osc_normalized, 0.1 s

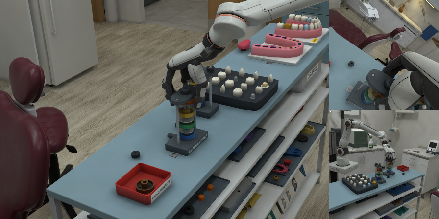R 697 12 151, 1 1 -100, 90 -43 0, 53, tips 21 30 176, 34 104 178, 9 104 178, -15 61 79, -31 59 72. Base. Camera 558 1311 802, 14 -88 -46, -99 -13 -5

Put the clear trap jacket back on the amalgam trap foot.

[-0.002, -0.001, -0.012, 0.000, 0.000, 0.000, 0.44, 0.000, 0.000, 0.000, 0.000, 0.000, 0.000, 0.000, 0.000, 0.000, 0.000, 0.000, 0.000, 0.000, 0.000, 0.000, 0.000, 0.000, 0.000]
